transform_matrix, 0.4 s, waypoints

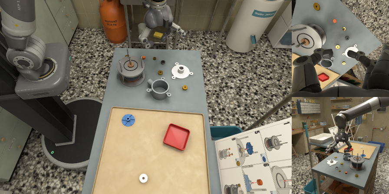R 606 21 1018, 2 0 -100, 93 38 2, 40, tips 0 -33 158, 30 125 157, 0 30 161, -30 124 157. Camera 476 -603 1563, 6 53 -85, 99 -14 -2
matrix: -0.376 0.926 0.018 0.606 0.927 0.376 0.003 0.021 -0.004 0.018 -1.000 1.018; gripper: 0.040; thumb: 0.000 -0.033 0.158; index: 0.030 0.125 0.157; middle: 0.000 0.030 0.161; ring: -0.030 0.124 0.157

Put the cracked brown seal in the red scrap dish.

matrix: -0.138 0.990 -0.003 0.500 0.990 0.138 -0.003 -0.022 -0.002 -0.003 -1.000 1.072; index: 0.030 0.124 0.157
